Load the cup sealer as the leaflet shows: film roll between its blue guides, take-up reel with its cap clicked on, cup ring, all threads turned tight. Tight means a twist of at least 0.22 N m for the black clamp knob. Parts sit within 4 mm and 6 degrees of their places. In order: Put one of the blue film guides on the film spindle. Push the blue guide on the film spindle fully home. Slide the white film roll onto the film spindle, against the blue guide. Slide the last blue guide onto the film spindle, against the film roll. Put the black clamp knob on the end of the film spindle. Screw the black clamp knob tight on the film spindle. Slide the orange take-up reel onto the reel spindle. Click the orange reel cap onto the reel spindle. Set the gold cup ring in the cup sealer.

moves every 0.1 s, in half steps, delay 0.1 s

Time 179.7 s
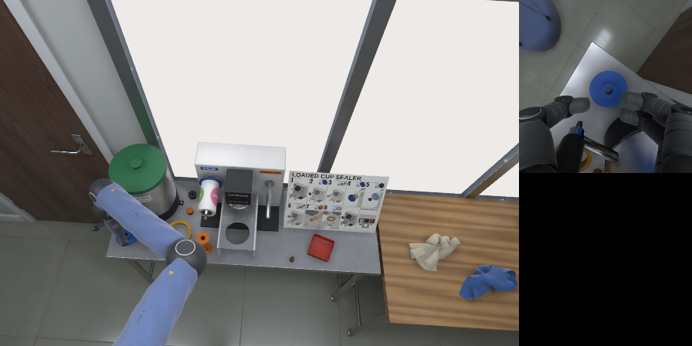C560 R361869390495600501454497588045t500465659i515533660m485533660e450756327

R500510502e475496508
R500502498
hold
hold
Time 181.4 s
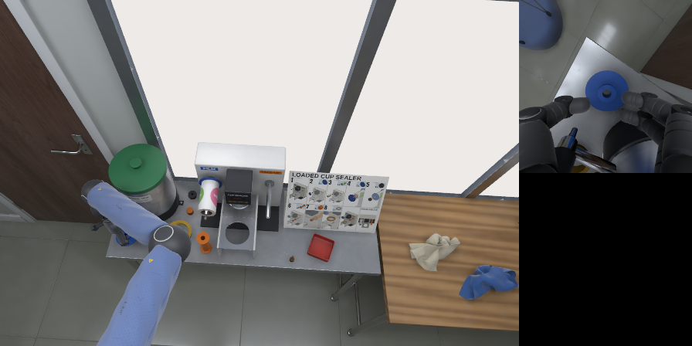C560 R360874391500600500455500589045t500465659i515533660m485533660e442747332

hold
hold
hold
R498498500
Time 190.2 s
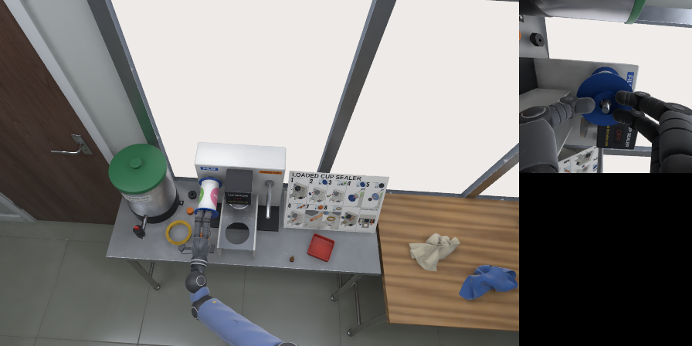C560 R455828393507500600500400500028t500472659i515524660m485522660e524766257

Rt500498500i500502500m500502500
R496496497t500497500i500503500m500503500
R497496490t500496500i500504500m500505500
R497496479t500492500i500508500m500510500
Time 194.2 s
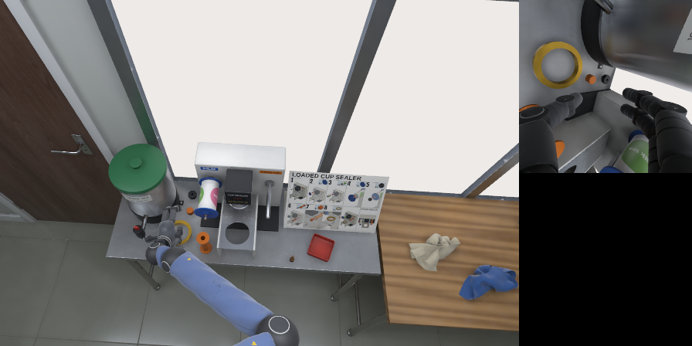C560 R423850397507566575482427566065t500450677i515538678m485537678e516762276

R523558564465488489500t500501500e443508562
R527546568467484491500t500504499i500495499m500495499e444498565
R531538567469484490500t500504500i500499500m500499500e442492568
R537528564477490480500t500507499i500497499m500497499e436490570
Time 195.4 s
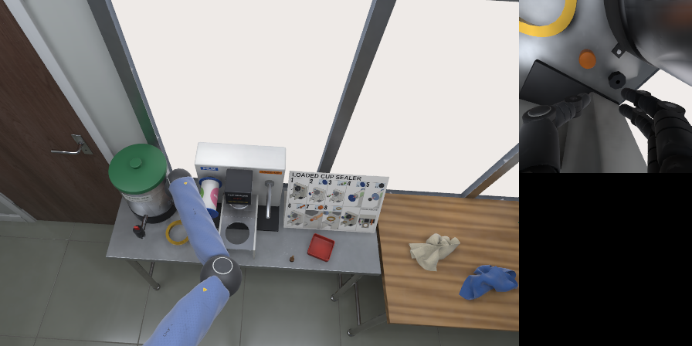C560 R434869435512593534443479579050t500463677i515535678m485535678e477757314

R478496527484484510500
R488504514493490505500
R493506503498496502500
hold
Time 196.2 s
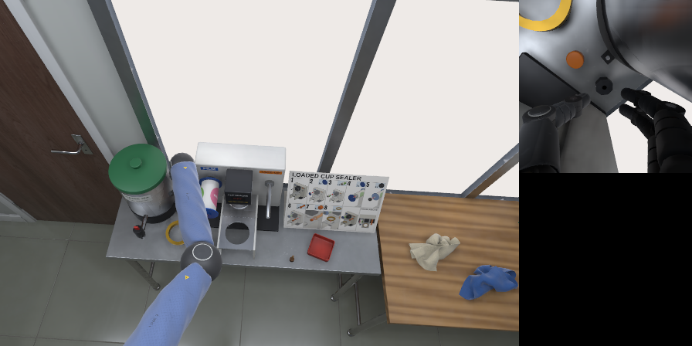C560 R430869441502597524434483574050t500463677i515535678m485535678e464754322

R496496497e486480514
Re486472516
R498494498e486470516
Re483470518
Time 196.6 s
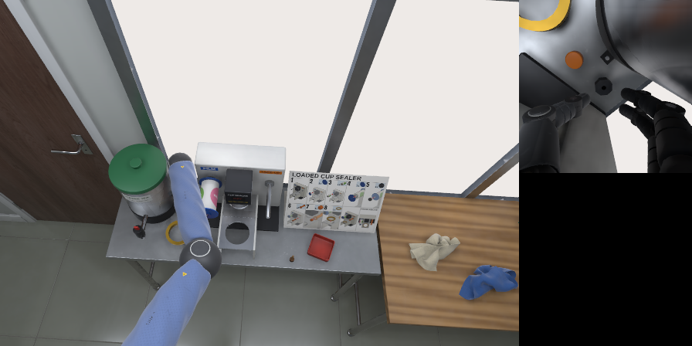C560 R429870442502597524435483574050t500463677i515535678m485535678e464750323

Re481472518
Re479472517
Re480472515
Re480472515
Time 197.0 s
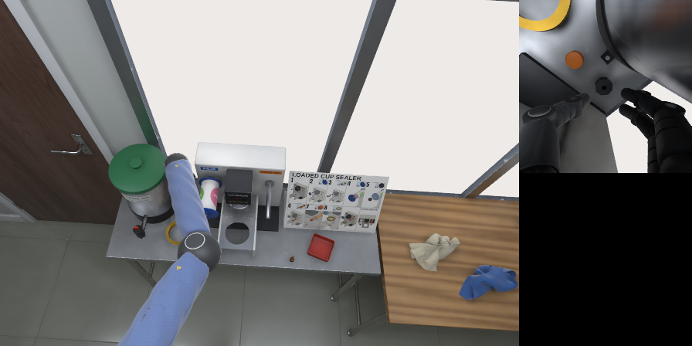C560 R429870442502597524434483574050t500463677i515535678m485535678e463743326

Re478474515
Re475478517
hold
R498496498
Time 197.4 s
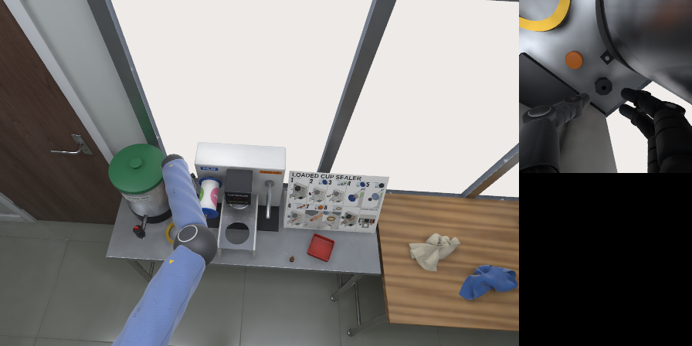C560 R429870442502597524434483574050t500463677i515535678m485535678e461735329

hold
hold
hold
R498506498
R496520499
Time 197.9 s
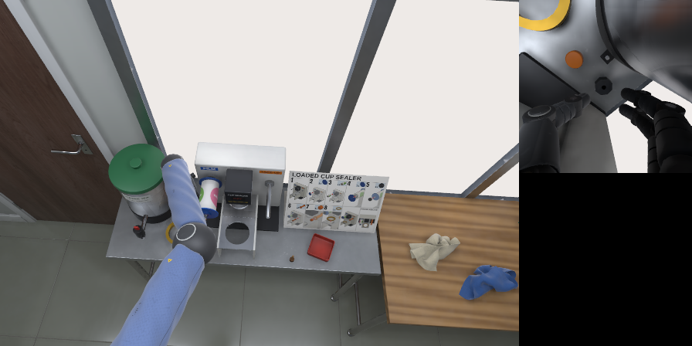C560 R430870442502597524434483574050t500463677i515535678m485535678e461735329

R496536501
R494544499
R496542497
R498534498
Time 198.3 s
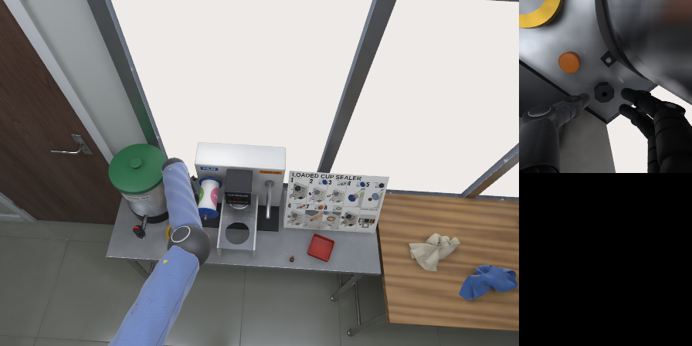C560 R429878442502597523434483574050t500463677i515535678m485535678e457740329

R498524498
R498512498
hold
R499498496
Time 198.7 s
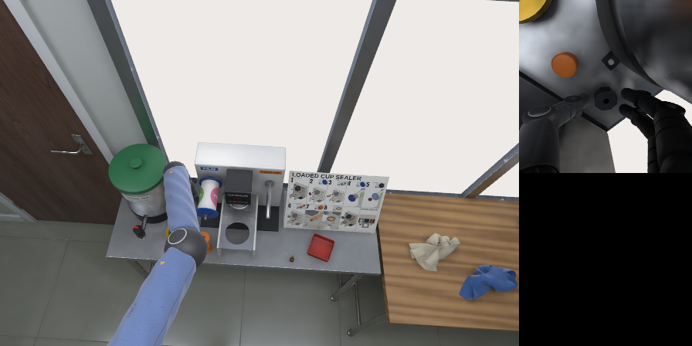C560 R429883442502597523434483574050t500463677i515535678m485535678e454745329

hold
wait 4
R499496496
hold
hold
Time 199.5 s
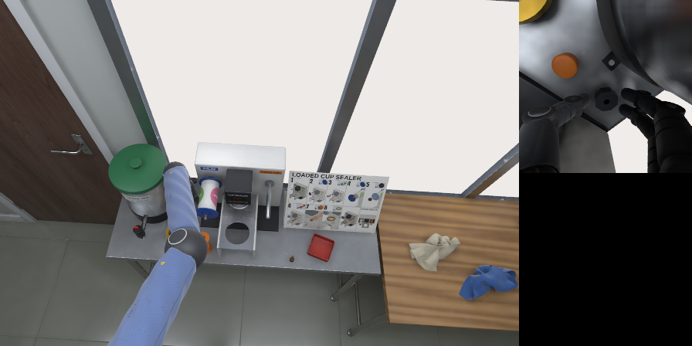C560 R429883442502597524434483574050t500463677i515535678m485535678e454745329

hold
Rt500505500i500496500m500496500
hold
Rt500505500i500496500m500496500
Rt500505500i500496500m500496500
Rt500505500i500496500m500496500
Rt500505500i500496500m500496500
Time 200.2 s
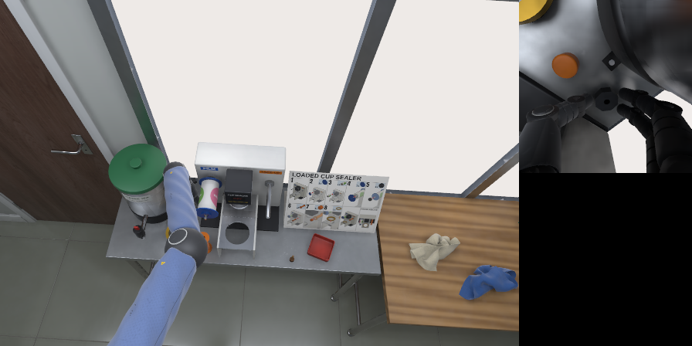C560 R429883442502597524434483574040t500468676i515531678m485531678e454745329

Rt500505500i500496500m500496500
Rt500499500i500501500m500496500
Rt500501499i500500501m500501500
Rt500508498i500495499m500496499
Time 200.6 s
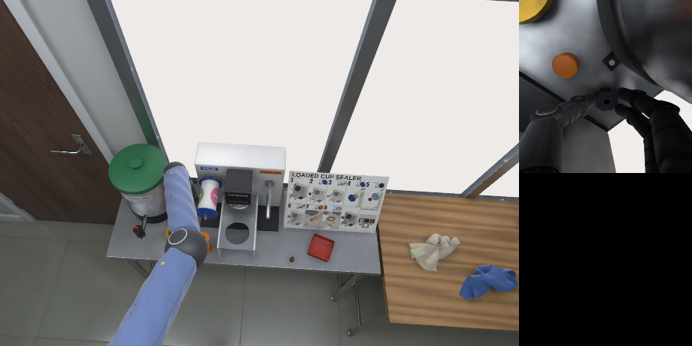C560 R429883442502597524434483574034t500471677i515529678m485527678e454745329

Rt500515495i500490497m500492497
Rt500513496
R499492496i500490497m500490497
R501486492
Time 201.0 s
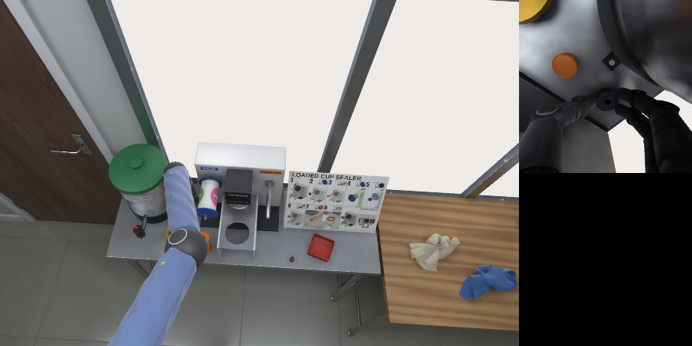C560 R429883442502597524434483574031t500474676i515528678m485527677e454745329

R505476482502502498500t500512496i500490497
R506466471505504497500t500513496i500489497e544474488
R511458453511508495500m500490498e574466478
R513456437517512494500e592468467
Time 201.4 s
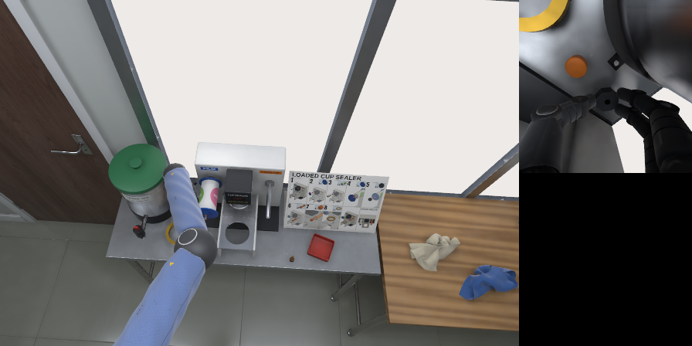C560 R431878438504596526436482575030t500474676i515528678m485527677e461741327

R513454425519514493500t500514495i500488497m500489497
R508450416524514489500t500516494i500486496m500487496
R501448409524508487500e579476455
R491446406524502489500e571470458
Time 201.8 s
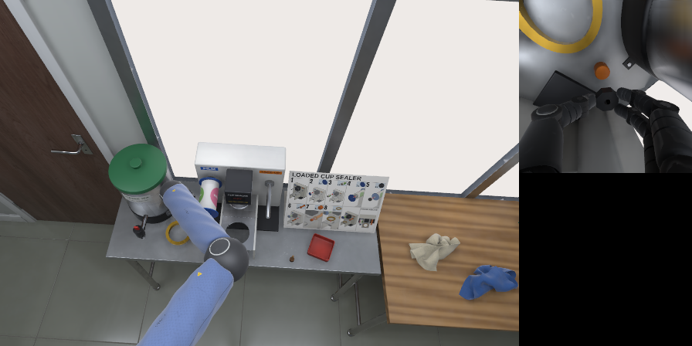C560 R434869422513590541442474577030t500474676i515527678m485526678e483733318

R483444407522494491500
R475446406520484491500
R473444409517478492500e561472454
R475444409517474494500e562468448
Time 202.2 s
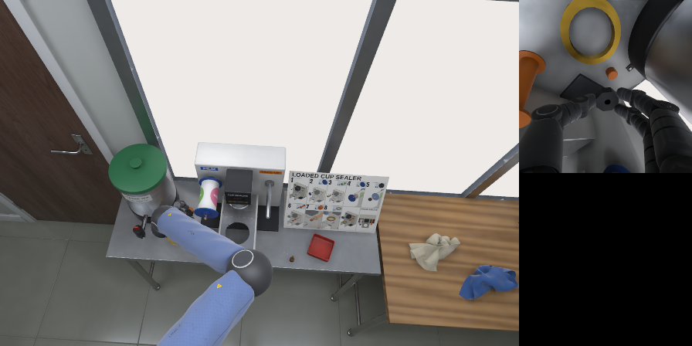C560 R430856402515581556435466568030t500474676i515527678m485526678e498727308

R482440415517470494500e574468436
R500436417517468494500e580466419
R521436424519470495500e589468402
R543436437519476493500e588474391
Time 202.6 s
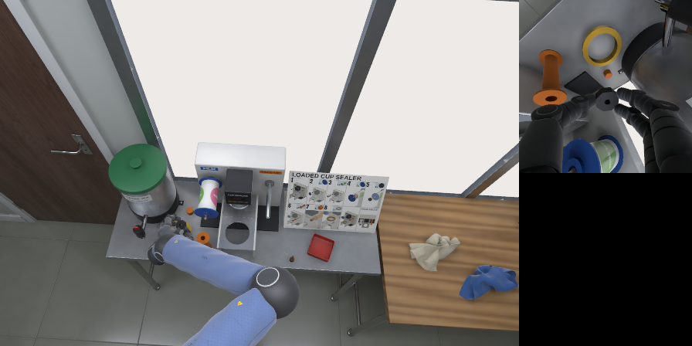C560 R429843385506573568421461548030t500474676i515527678m485526678e513719295

R558440448520480489500e583488385
R562446460523480483500e576514378
R555454469523480477500e566538380
R541462480522480475500e546538406
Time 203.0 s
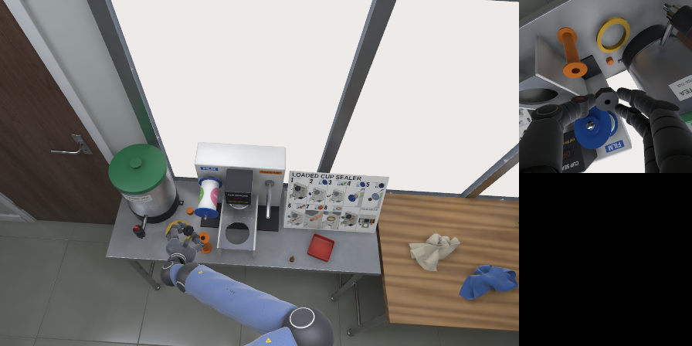C560 R440831375502562578412464530030t500474676i515527678m485526678e530716272

R527470484520478475500e531542426
R516476488520478473500e523534441
R515480492518476472500e517524454
R519484497518476472500e514522458
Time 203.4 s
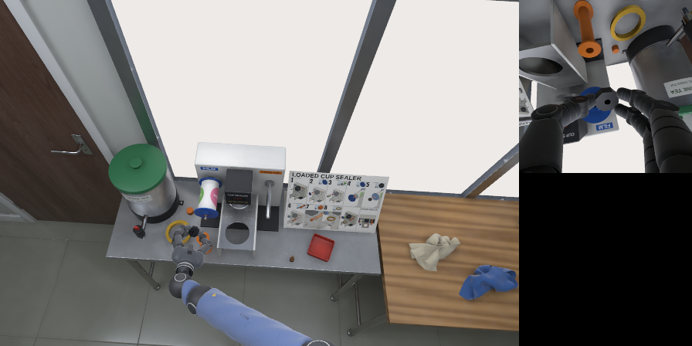C560 R446825371500551586403479513030t500474676i515527678m485526678e538723255

R526486502518478470500e512524459
R532488503518482470500
R534490505516484470500
R532494505517484468500
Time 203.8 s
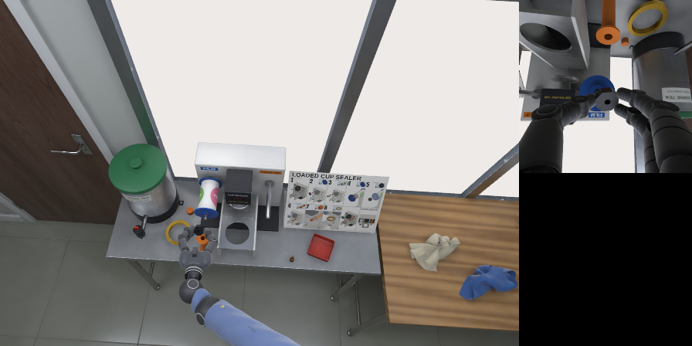C560 R452822372496542591400499497030t500474676i515527678m485526678e540727247

R527496506517484468500
R518498505517486468500
R508500501517486468500e499528490
R500504500517486468500
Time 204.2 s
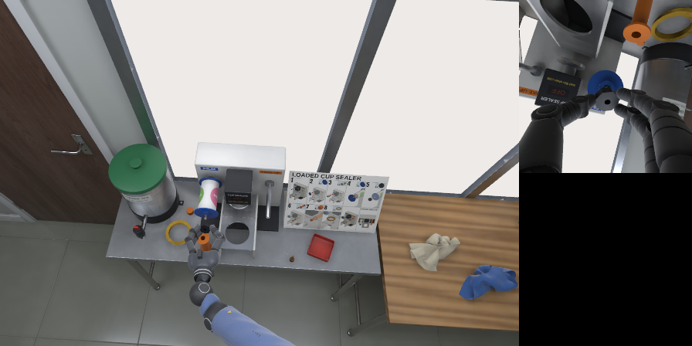C560 R457821373494532595404523486030t500474676i515527678m485526678e541729245

R496506497517484468500
R492504497516484470500
R491506495516486470500
R489508494517488468500
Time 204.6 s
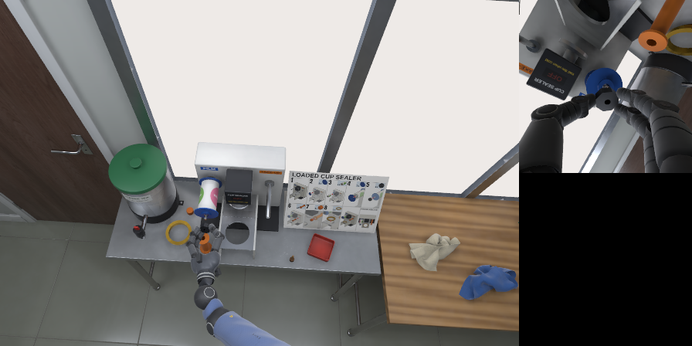C560 R457823373489523597414546480030t500474676i515527678m485526678e540734245

R491508495519488468500
R491508493518488470500
R493510493519490468500e491530505
R495510491518492470500e490538499
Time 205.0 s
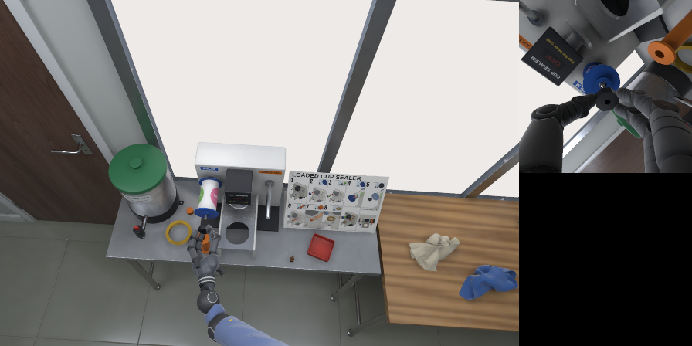C560 R455825373485513598429567480030t500474676i515527678m485526678e538739248

R495510491518494474500
R497506493515496480500
R496502497510498487500
hold
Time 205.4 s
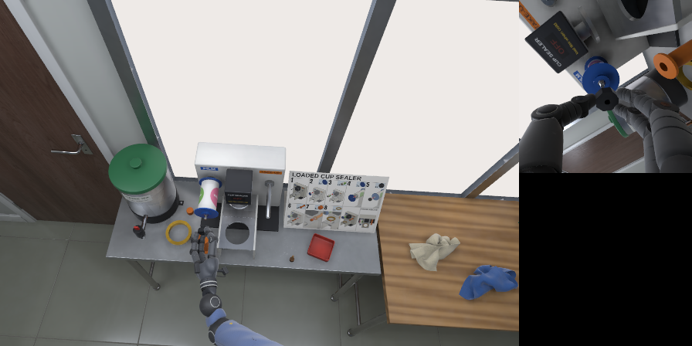C560 R455827371483505598443581486030t500474676i515527678m485526678e536745248

hold
hold
R499496504500498500500
R500496514
R503496523500498500500
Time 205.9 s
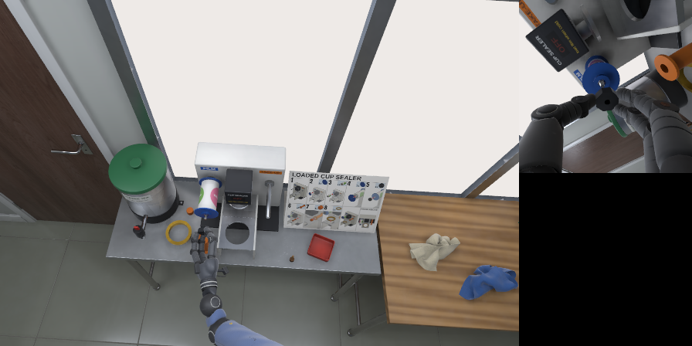C560 R455827372482504598443581486030t500474676i515527678m485526678e536746249

R502496527500496500500
R501496524t500516495m500486495
R499496520
R500496516
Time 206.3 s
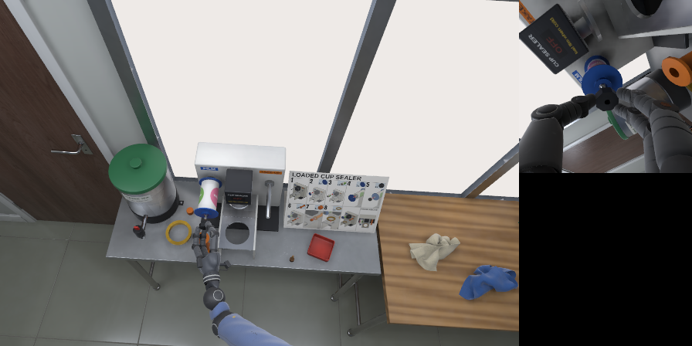C560 R455827377480504598444581485030t500474676i515527678m485526677e535745250

R498496514
R498496514
R500496514e496496514
R501496510
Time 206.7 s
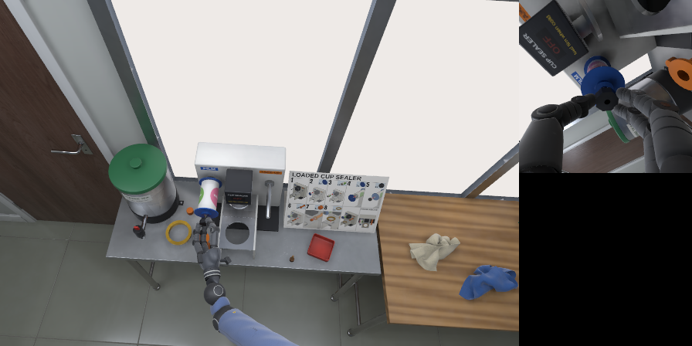C560 R455827381480504598444581485030t500474676i515527678m485526677e535746252

R499498508
R497496504
hold
hold
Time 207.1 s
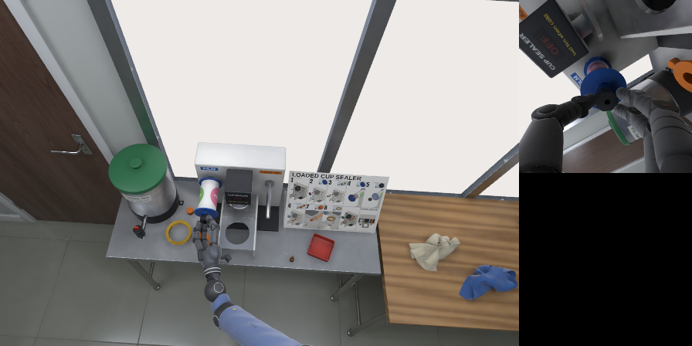C560 R456827383480504598444581485030t500474676i515527678m485526677e534745254

hold
R498496498500500516500
R498498498502500531500
R498498498503500539500
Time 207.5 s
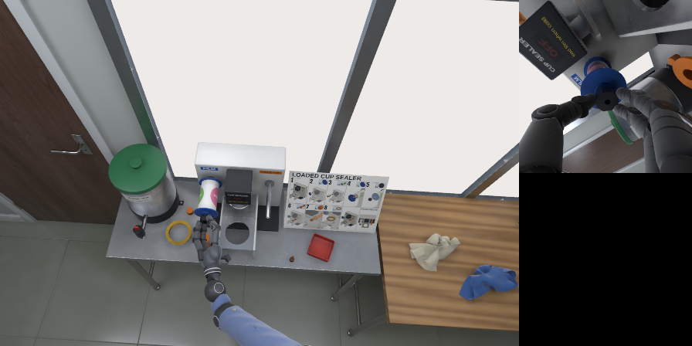C560 R456827383480503598437577485030t500474676i515527678m485526677e534746254

R496498497503500539500
R496498497503502539500e487526508
R496498497503502539500
R496498497503500539500
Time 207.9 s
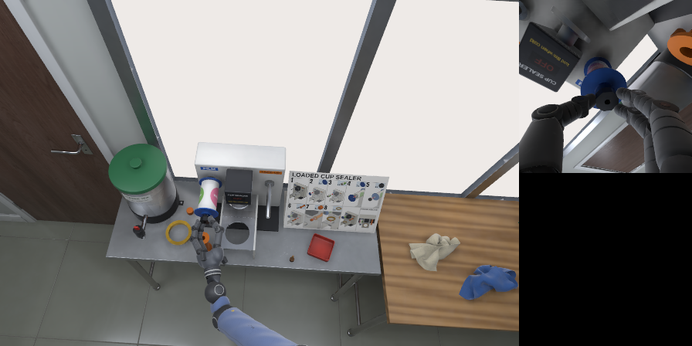C560 R456828383481495598418556487030t500474676i515527678m485526677e532751254

R496498497503500539500
R496498497505500539500e485530508
R496498497505500539500
R496498497503500539500
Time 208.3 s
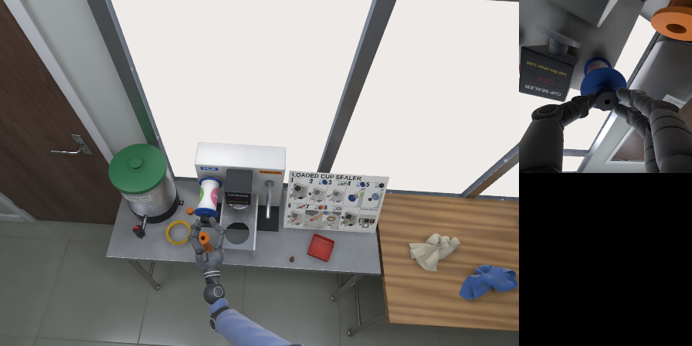C560 R456828383483488598406531487030t500474676i515527678m485526677e529757255

R496496497503500539500
R496496497503500539500e488542486
R496496497503500537500e489546476
R496496497503500523500
